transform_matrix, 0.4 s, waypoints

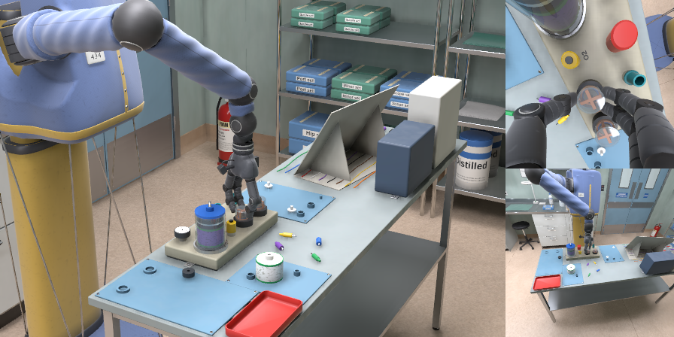R 676 -55 52, 0 0 -100, -89 45 0, 38, tips 0 -30 176, 15 29 178, -15 30 178. Base. Camera 1766 -1876 1052, -46 80 -38, 87 50 0
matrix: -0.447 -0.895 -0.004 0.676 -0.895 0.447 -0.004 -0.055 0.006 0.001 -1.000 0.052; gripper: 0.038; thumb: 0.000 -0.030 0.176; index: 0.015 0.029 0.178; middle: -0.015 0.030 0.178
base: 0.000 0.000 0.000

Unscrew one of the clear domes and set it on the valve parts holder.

matrix: 0.354 -0.935 -0.003 0.675 -0.935 -0.354 -0.004 -0.052 0.003 0.005 -1.000 0.053; gripper: 0.023; thumb: 0.000 0.002 0.163; index: 0.015 0.006 0.170; middle: -0.015 0.006 0.170
